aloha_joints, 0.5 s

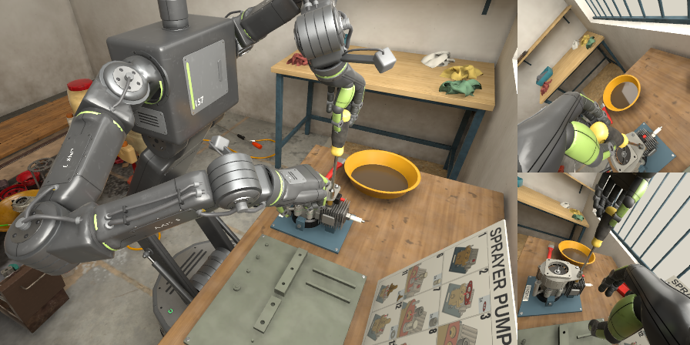R joints 43 62 -34 112 104 -61 -21, 435 -185 1043, -1 34 -94, 52 81 29, 46, tips 15 16 124, 24 78 125, 7 77 125, -10 41 66, -21 39 60. L joints 122 -11 -108 65 109 -115 145, 459 -32 1149, -1 1 -100, -19 -98 -1, 23, tips 15 -27 124, 21 -65 126, 4 -65 125, -13 -60 122, -28 -62 109. Torso joints 453. Base. Camera 604 -639 1476, -40 70 -60, 87 48 -2
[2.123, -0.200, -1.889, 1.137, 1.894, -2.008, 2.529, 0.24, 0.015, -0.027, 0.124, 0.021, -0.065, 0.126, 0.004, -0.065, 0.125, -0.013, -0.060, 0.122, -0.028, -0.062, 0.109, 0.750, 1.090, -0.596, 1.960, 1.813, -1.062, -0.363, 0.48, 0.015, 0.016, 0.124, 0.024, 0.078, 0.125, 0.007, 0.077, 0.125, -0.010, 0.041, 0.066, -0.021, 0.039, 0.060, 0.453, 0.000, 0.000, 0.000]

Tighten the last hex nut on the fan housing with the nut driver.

[2.115, -0.013, -1.753, 1.509, 1.603, -1.828, 2.163, 0.07, 0.019, -0.059, 0.111, 0.020, -0.045, 0.118, 0.005, -0.052, 0.120, -0.013, -0.059, 0.122, -0.028, -0.060, 0.109, 0.750, 1.090, -0.596, 1.961, 1.813, -1.062, -0.363, 0.48, 0.015, 0.016, 0.124, 0.024, 0.078, 0.125, 0.007, 0.078, 0.125, -0.010, 0.041, 0.065, -0.021, 0.039, 0.060, 0.453, 0.000, 0.000, 0.000]
